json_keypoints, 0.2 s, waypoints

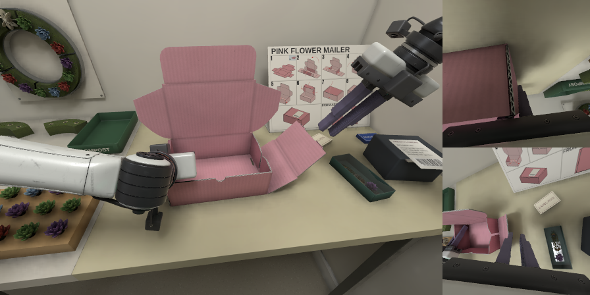R 480 -329 138, 28 35 -89, -26 -87 -42, 20. L 551 50 35, 83 -2 -56, 2 100 0, 10. Base. Head -10 37. Camera 156 -15 362, 79 -14 -60, -17 -98 0
{"right": {"points": [446.1, -371.7, 245.5, 484.9, -312.1, 146.8, 474.7, -346.4, 130.0]}, "left": {"points": [452.2, 51.7, 103.0, 551.7, 64.3, 35.5, 551.0, 34.7, 35.5]}, "base": [0.0, 0.0, 0.000], "head": [-0.174, 0.647]}

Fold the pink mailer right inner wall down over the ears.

{"right": {"points": [446.1, -371.4, 245.1, 484.9, -311.9, 146.4, 474.7, -346.2, 129.6]}, "left": {"points": [453.3, 52.5, 97.0, 552.8, 64.5, 29.5, 552.2, 36.2, 29.5]}, "head": [-0.172, 0.648]}
